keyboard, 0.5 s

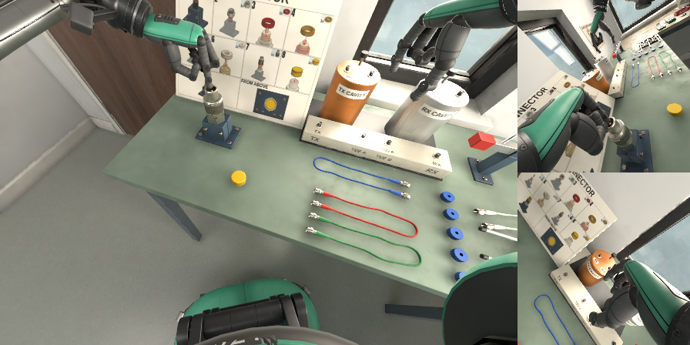R 268 190 325, -1 100 1, -9 -1 100, 45, tips 15 6 124, 15 87 125, 6 44 74, -10 40 66, -22 39 59. L -99 259 391, 34 94 -7, -94 33 -10, 0, tips 21 -44 80, 17 -48 125, 6 -43 74, -10 -40 66, -22 -39 60. Base. Camera 418, 4 84 53, 100 -4 0

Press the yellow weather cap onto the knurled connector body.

R> x1 L> d3 r23 s2 i2 q4 j16 index 0 1 0
